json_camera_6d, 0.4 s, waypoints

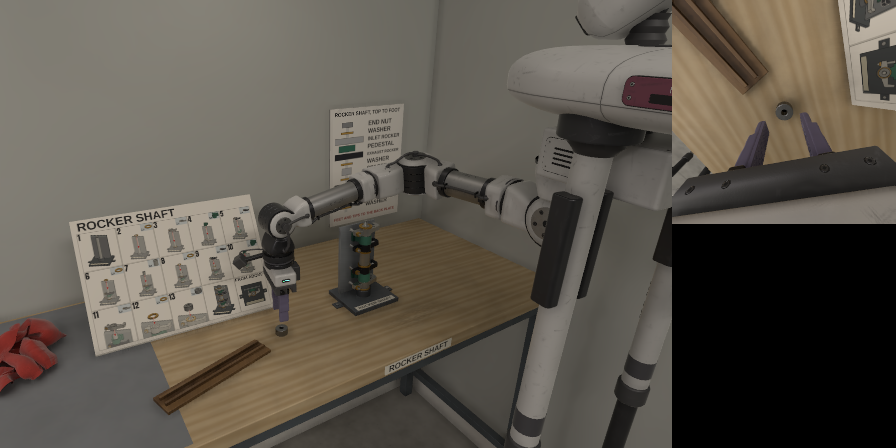R -129 199 1069, -1 93 38, -38 -35 85, 44. Base. Camera 654, 1 -93 -38
{"arm": {"position": [-0.129, 0.199, 1.069], "rotation": [-0.924, 0.134, -0.357, -0.381, -0.354, 0.854], "gripper": 0.044}, "base": [0.000, 0.000, 0.000]}

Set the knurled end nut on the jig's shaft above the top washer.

{"arm": {"position": [-0.129, 0.242, 1.088], "rotation": [-0.926, 0.127, -0.355, -0.376, -0.353, 0.857], "gripper": 0.044}, "base": [0.000, 0.000, 0.000]}
